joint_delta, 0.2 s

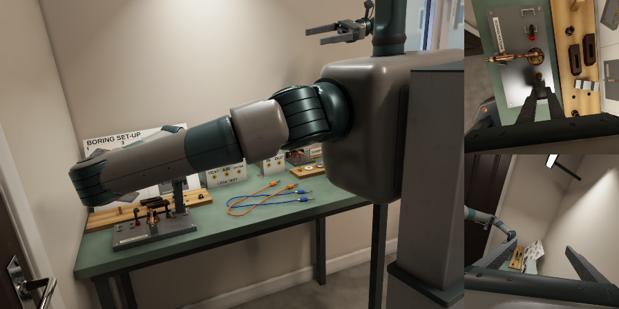R joints 58 40 7 111 -71 82 -25, 550 -245 562, 34 94 -7, 91 -30 28, 128. L joints 63 63 -71 115 -110 88 130, 550 380 50, 12 4 -99, 98 -18 11, 25. Torso joints 740. Base. Camera -408 618 546, 85 -41 -32, -46 -88 -10

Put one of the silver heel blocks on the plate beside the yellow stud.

L495499499498496496504475 B500500500
